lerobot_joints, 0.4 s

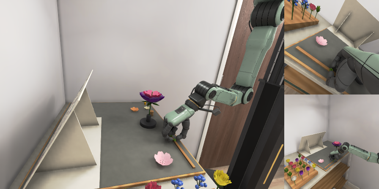R joints -38 -3 106 -10 -68 17, 469 288 18, 0 0 -100, 93 38 0, 6, tips 22 38 129, 24 74 131, 8 52 90, -13 48 79. Torso joints 745. Base. Camera 577 836 391, 9 -95 -31, -99 -13 9
{"j1.pos": -38.3, "j2.pos": -2.5, "j3.pos": 106.5, "j4.pos": -10.2, "j5.pos": -68.3, "j6.pos": 16.8, "grip.pos": 6, "thumb_x.pos": 22.2, "thumb_y.pos": 37.8, "thumb_z.pos": 128.6, "index_x.pos": 23.7, "index_y.pos": 74.3, "index_z.pos": 130.7, "middle_x.pos": 7.9, "middle_y.pos": 52.5, "middle_z.pos": 89.7, "ring_x.pos": -13.3, "ring_y.pos": 48.4, "ring_z.pos": 79.4, "t1.pos": 745.5, "forward.pos": 0.0, "left.pos": 0.0, "turn_left.pos": 0.0}

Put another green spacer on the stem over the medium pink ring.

{"j1.pos": -38.3, "j2.pos": -2.5, "j3.pos": 106.5, "j4.pos": -10.2, "j5.pos": -68.3, "j6.pos": 16.8, "grip.pos": 0, "thumb_x.pos": 22.1, "thumb_y.pos": 40.2, "thumb_z.pos": 128.5, "index_x.pos": 24.5, "index_y.pos": 66.2, "index_z.pos": 130.8, "middle_x.pos": 7.8, "middle_y.pos": 52.5, "middle_z.pos": 89.9, "ring_x.pos": -13.3, "ring_y.pos": 48.4, "ring_z.pos": 79.3, "t1.pos": 745.5, "forward.pos": 0.0, "left.pos": 0.0, "turn_left.pos": 0.0}
